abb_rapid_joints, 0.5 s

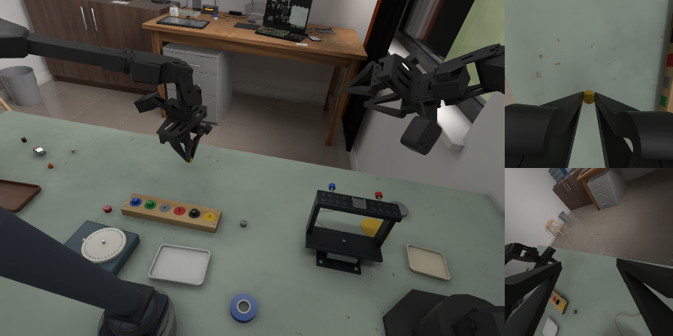R joints 14 -24 126 -129 -40 -30, 386 -284 253, 53 65 -55, 41 -76 -50, 66. L joints 53 36 70 0 74 134, 370 62 51, 0 -1 -100, -99 16 0, 13. Camera -152 -152 467, 78 8 -62, 17 -98 9
T_ROB_R: MoveAbsJ [13.8,-24.1,125.9,-128.6,-40.0,-29.7], vmax, fine, tool0;
T_ROB_R: g_MoveTo 66.0;
T_ROB_L: MoveAbsJ [52.7,35.6,70.3,0.3,73.7,133.6], vmax, fine, tool0;
T_ROB_L: g_MoveTo 13.1;

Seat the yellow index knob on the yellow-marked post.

T_ROB_R: MoveAbsJ [13.8,-24.1,125.9,-128.8,-39.8,-29.6], vmax, fine, tool0;
T_ROB_L: MoveAbsJ [59.0,35.2,67.7,0.4,77.0,91.9], vmax, fine, tool0;
T_ROB_L: g_MoveTo 8.5;
